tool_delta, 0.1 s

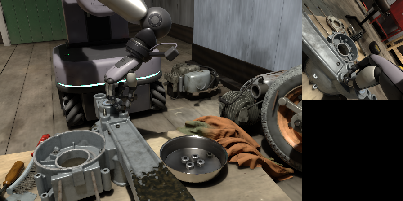R -76 250 568, 0 100 0, -92 0 -39, 3, tips 13 28 104, 13 50 106, 5 36 62, -8 34 55. Camera 465, -1 39 92, 100 4 0

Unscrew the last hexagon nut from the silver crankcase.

R498501500500500437497t500508498i501492498m500500497r500500497
